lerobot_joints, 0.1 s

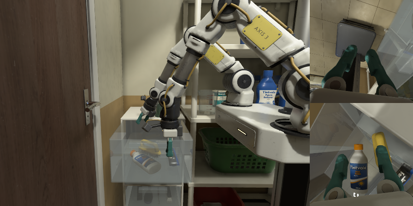R joints -3 39 -21 114 11 0 19, 502 -343 220, 42 -31 -85, -64 -77 -3, 49. L joints -29 34 0 117 -1 29 31, 374 3 198, -1 1 -100, 0 -100 -1, 16. Torso joints 661. Camera 418 594 471, 2 -99 -16, -100 -2 0
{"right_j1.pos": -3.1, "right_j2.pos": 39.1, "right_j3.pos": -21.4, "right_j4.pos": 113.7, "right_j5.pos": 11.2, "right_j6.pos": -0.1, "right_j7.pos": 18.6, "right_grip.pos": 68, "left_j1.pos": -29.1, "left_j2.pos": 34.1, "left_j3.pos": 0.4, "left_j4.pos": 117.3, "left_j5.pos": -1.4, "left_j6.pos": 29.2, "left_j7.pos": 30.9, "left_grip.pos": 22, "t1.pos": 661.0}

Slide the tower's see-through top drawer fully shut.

{"right_j1.pos": -1.1, "right_j2.pos": 35.9, "right_j3.pos": -23.0, "right_j4.pos": 106.9, "right_j5.pos": 9.8, "right_j6.pos": 9.4, "right_j7.pos": 16.6, "right_grip.pos": 68, "left_j1.pos": -31.8, "left_j2.pos": 39.6, "left_j3.pos": 0.4, "left_j4.pos": 112.6, "left_j5.pos": -1.4, "left_j6.pos": 28.0, "left_j7.pos": 33.5, "left_grip.pos": 2, "t1.pos": 661.0}
